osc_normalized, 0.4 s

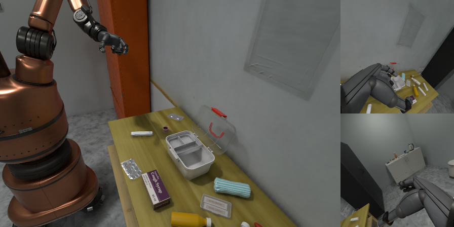R 504 1 360, 62 73 -29, 74 -66 -11, 81, tips 13 -10 103, 18 89 104, 3 90 105, -11 90 102. L 320 448 434, 89 -20 -41, -16 -98 13, 40, tips 13 -3 102, 13 -75 102, 5 -37 62, -9 -34 55. Camera 985 345 589, -75 38 -54, 43 90 3

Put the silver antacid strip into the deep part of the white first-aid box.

[0.000, 0.000, 0.000, 0.000, 0.000, 0.000, -1.00, 0.000, 0.000, 0.000, 0.000, 0.000, 0.000, 0.000, 0.000, 0.000, 0.000, 0.000, 0.000, -0.183, 0.389, -0.486, 0.004, 0.193, 0.261, 0.21, 0.000, -0.011, -0.012, 0.000, 0.005, -0.006, -0.002, 0.000, -0.004, 0.001, 0.000, -0.006]
